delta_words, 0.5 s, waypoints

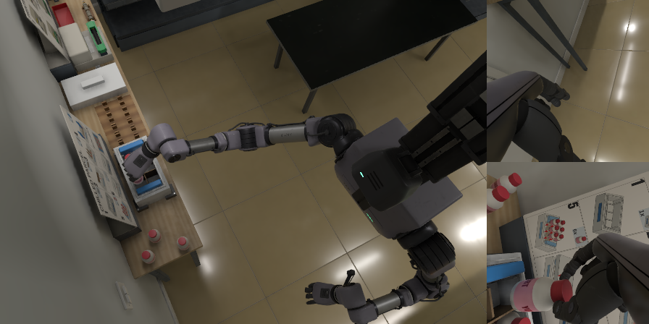R -316 1299 468, -47 87 15, -46 -9 -89, 14, tips 15 26 124, 22 65 125, 5 45 62, -12 42 56, -28 40 51. L 427 1497 57, 31 94 -10, 92 -33 -20, 96, tips 15 12 123, 26 -105 124, 5 -106 125, -16 -106 122, -40 -102 103. Base. Camera 2369, 7 93 37, 100 -7 0

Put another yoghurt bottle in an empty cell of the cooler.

R right 1 down 15 near 1 tipaway 0 close 14t501510498i499490497m500500500r500500500l500500500 L right 1 tipaway 0t500500500i500500500m500500500
